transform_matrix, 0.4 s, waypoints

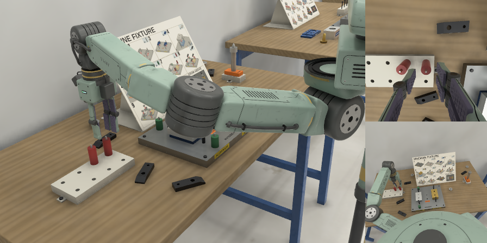R 783 89 103, 0 0 -100, -28 -96 0, 39. Base. Camera 241 872 581, 33 -83 -45, -94 -35 -6
matrix: 0.960 -0.282 0.002 0.783 -0.282 -0.960 0.000 0.089 0.002 -0.001 -1.000 0.103; gripper: 0.039
base: 0.000 0.000 0.000

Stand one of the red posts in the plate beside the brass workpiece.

matrix: 0.959 -0.282 0.000 0.783 -0.282 -0.959 0.000 0.089 0.000 0.000 -1.000 0.072
